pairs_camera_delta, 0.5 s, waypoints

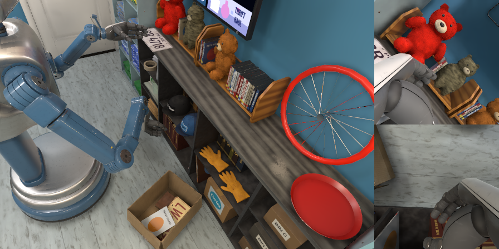R -172 46 1662, 79 41 45, -61 48 63, 45, tips 21 34 176, 30 99 178, 6 100 178, -18 100 172, -39 102 155. L -297 -539 1467, 89 40 -21, -44 64 -63, 136, tips 21 15 175, 30 -148 177, 6 -149 178, -18 -150 173, -40 -147 146. Camera 1676, 8 -67 -74

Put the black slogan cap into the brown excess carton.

R: position x=-50 y=-153 z=+59 rotation rx=+0.3 ry=-17.5 rz=-27.0 grip=-1 thumb thumb_x=+0 thumb_y=+0 thumb_z=+0 middle middle_x=+0 middle_y=+0 middle_z=+0 little little_x=+0 little_y=+0 little_z=+0 | L: position x=+0 y=+0 z=+0 rotation rx=+0.1 ry=+0.1 rz=+0.0
